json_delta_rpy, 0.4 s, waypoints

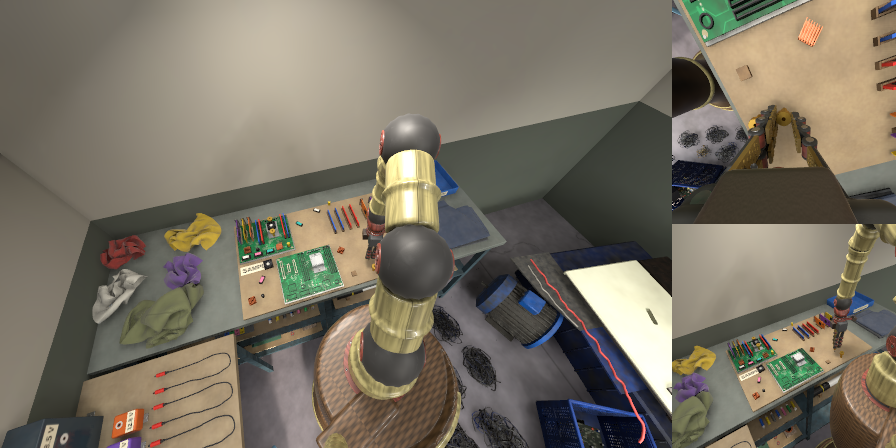R 363 -318 81, 0 0 -100, 79 -62 0, 22. Base. Camera 34 140 1044, 46 -37 -81, -63 -78 0

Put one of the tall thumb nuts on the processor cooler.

{"arm": {"position": {"x": 39.2, "y": 45.1, "z": 32.8}, "rotation": {"roll": 0.0, "pitch": -0.1, "yaw": 23.6}, "grip": 0.00}}
